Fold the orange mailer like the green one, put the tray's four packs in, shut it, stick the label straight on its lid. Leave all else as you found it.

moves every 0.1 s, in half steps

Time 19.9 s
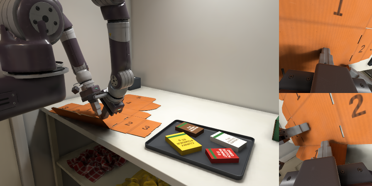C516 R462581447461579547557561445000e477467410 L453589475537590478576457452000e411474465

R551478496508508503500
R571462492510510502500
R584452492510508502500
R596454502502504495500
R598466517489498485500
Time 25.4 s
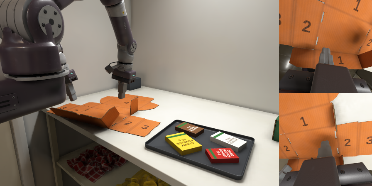C516 R477568472484598510584519449000e470457426 L424570474533595500587470462000e393450453

R441506496514500522500e503500503 L439490462496480458500e400516455
R432514496516500526500e502498504 L426492454495478452500e397522468
R428528497516500526500e501506506 L416498451495478452500e403530498
R437550502514500522500e500516509 L418514451498482461500e413540531
R455580507e501530513 L431540455499490478500e426554549
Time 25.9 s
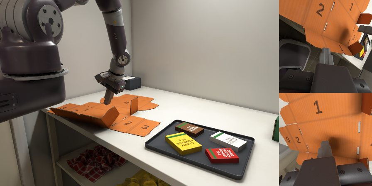C516 R460576471466592521578540453000e470460429 L403570463566575507574437478000e367457449

R474588510503498507500e498544519 L452556467498498492500e446562555
R488572508e500544515 L480558496e476560548
R496548502501500502500e501532511 L500552515e503550536
R499528498 L508538518
R501518497 L508522512501500502500
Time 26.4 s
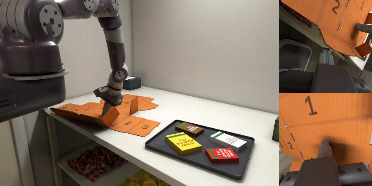C516 R458589473464591522578542454000e470473435 L400583464567574506573435478000e360471460

R499518498 L505510506
hold
L501500502
L500500500
L502502504
L504506514501496502500
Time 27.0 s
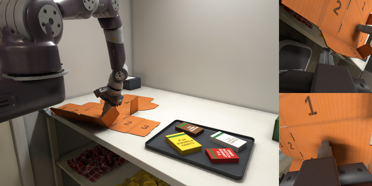C516 R458589473464591522578542454000e470473435 L400585464567574507573436478000e361473460

L509508529
L518504544498498501500
L528494557496500500500
L541488561493502499500
R497518497 L553486548488502499500
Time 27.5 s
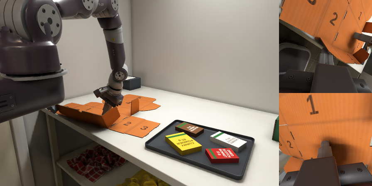C516 R458589473465591523578542453000e470474435 L405583475567574506573435480000e366472464

L563482528487504495500
L563474504488506497500
L562478482491510504500
L557488470495512509500
L546500457496512511500
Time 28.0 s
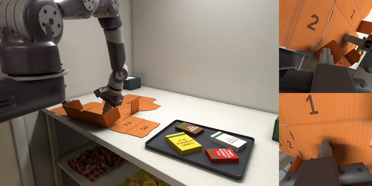C516 R458589473464591522578542453000e470473434 L422579475565575494573435481000e379467464

L532508455497510512500
L519512460498510510500
L511510471498506505500
L503506488
L494496507499498498500
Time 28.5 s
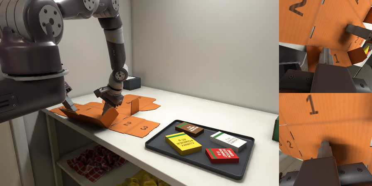C516 R458589473464591522578542453000e470473434 L427581466559580489577440477000e387467461

L484484527501494493500
L471472546502492490500
L460460562503490488500
L458454576505492491500
L462458594506496504500
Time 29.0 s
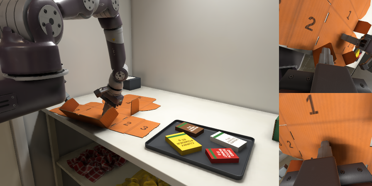C516 R458589473464591522578542453000e470473434 L419573480566575495573434481000e376463465

L472474603506504519500
L491502596508514536500
L508524589511520548500
L516530587513522553500
L517530585513522553500
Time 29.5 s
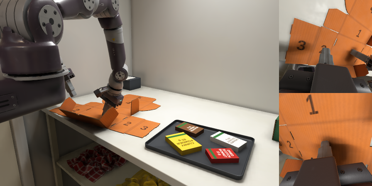C516 R458589473464591522578542453000e470473434 L416574504538592494587462467000e383461474

L519530584513522551500
L516536578513520547500
L514548560510516537500
L512554536509510524500
L509550516506506513500
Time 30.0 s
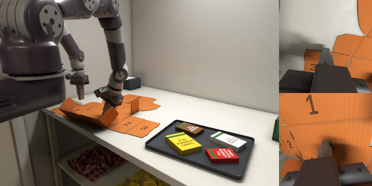C516 R458589473464591522578542453000e470473434 L420585521502600499587498452000e397476480

L506538504
L504526500
L504516498
hold
L501512497
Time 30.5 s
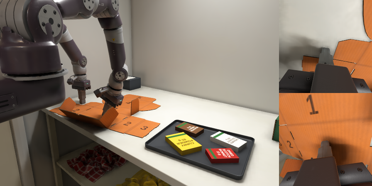C516 R458589473464591523578542453000e470473435 L420590522500600500587500451000e399482480

hold
hold
L507510497
L512508497498502501500
L521506497500504500500
L527504496500506500500
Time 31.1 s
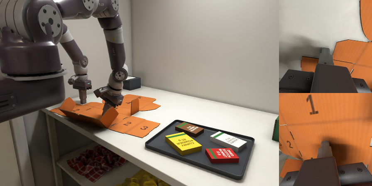C516 R458589473465591522578542453000e470473434 L422590522499600501586501449000e400482480

L524504495
L520502495499504498500
L514498496
L510494498
L508480498
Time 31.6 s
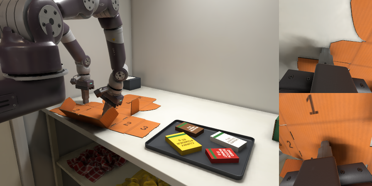C516 R458589473464591522578542453000e470473434 L425589522499600500585501447000e401482479

L511466495
L519452489
L531446481
L549454469
L564472458
